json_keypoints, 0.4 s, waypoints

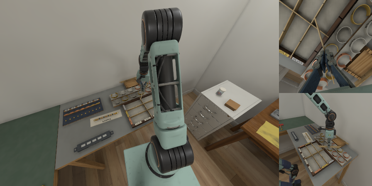R 529 -63 93, 4 -1 -100, 46 89 1, 2. Camera -5 114 683, 64 -17 -75, -26 -96 0
{"arm": {"points": [525.0, -62.4, 212.9, 524.3, -73.0, 92.9, 534.4, -53.8, 93.1]}}

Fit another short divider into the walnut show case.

{"arm": {"points": [450.1, -91.8, 210.4, 451.3, -107.2, 91.0, 450.8, -87.2, 90.1]}}
